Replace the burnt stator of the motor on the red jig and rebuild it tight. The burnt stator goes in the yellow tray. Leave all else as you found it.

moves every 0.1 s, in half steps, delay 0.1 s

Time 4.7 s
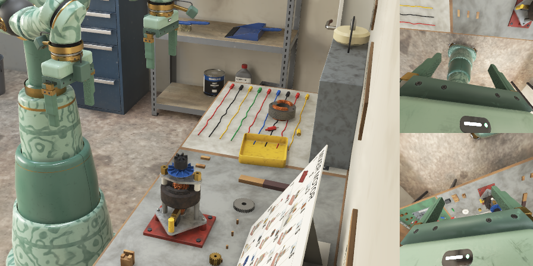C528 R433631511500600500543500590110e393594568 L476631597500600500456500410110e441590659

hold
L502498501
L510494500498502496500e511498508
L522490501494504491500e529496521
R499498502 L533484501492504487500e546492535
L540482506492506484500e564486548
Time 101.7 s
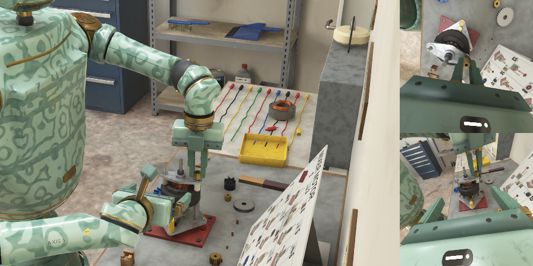C528 R483663485526530592596500473110e400639413 L502670514500600500599500488015e495636583

L500498500500408500500
L500498500500388500500
L500498500499384502500
L500498500499384502500e507468507
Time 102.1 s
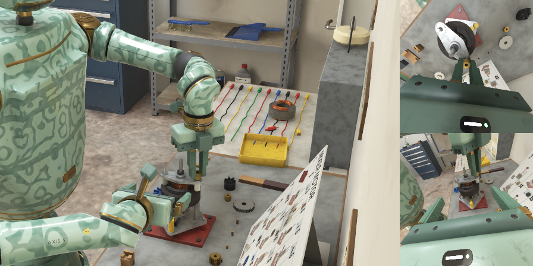C528 R483663485526530592596500473110e400639413 L502670514501600500587500550015e496631584

L500498500500384500500
L500498500500382500500
L500498500500382500500
L500498500500382500500
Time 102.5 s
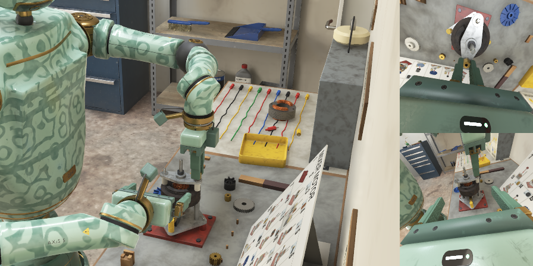C528 R483663485526530592596500473110e400638414 L502670514501600500518500598015e498623586

L500498500500384500500
L500498500499384502500
L500498500499382502500
L499498502500384500500
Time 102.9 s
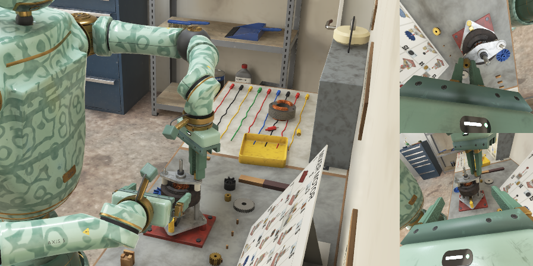C528 R483663485526530592596500473110e400639414 L502670514500600500429500570015e498613586

L499498502500384500500
L499496502500384500500
L499496502500384500500
L497496500500382500500
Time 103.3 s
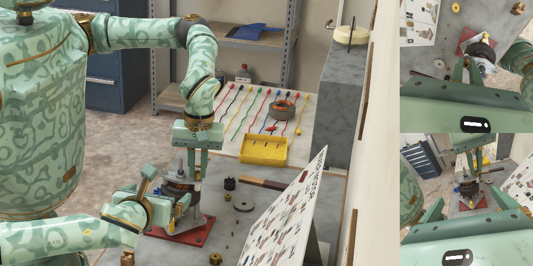C528 R483663485526530592596500473110e400639414 L502670514500600501400500503015e498607585

L497496500500382500500
L497496500499384502500
L497496500499384502500
L496496499500384500500
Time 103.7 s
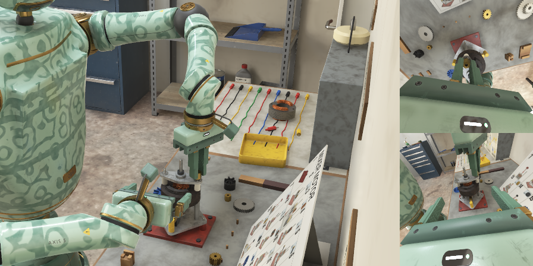C528 R483663485526530592596500473110e400638414 L502670514500600501441500419015e496597584

L496496499500384500500
L496496499499382502500
L497496500499384502500
L497498500500384500500
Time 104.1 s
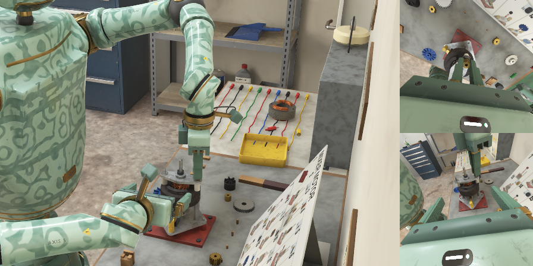C528 R483663485526530592596500473110e400638414 L502670514499600500523500403015e493589581

L498498499500390500500
L498492499500432500500
L497486500500476500500
hold
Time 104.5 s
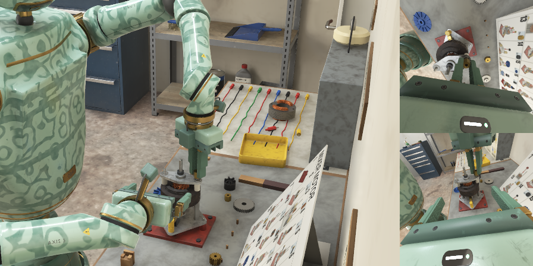C528 R483663485526530592596500473110e400638414 L502669514500600500569500428015e490583579

L498496499
hold
hold
hold
L497486500
